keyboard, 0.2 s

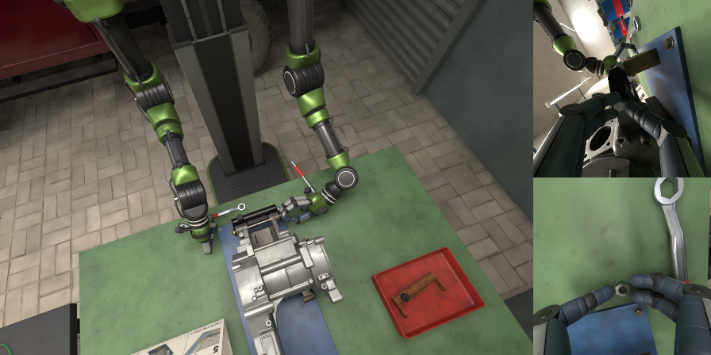R -242 903 212, 0 100 0, -14 0 99, 20, tips 0 -18 128, 12 19 130, -12 18 130. L 19 818 261, -95 -1 -33, 15 88 -46, 4, tips 0 10 143, 12 -11 145, -12 -11 145. Base. Camera 1682, -4 90 44, 100 5 0

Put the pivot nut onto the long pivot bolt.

R> x1 index 0 -2 0 middle 0 -1 0 L> x4
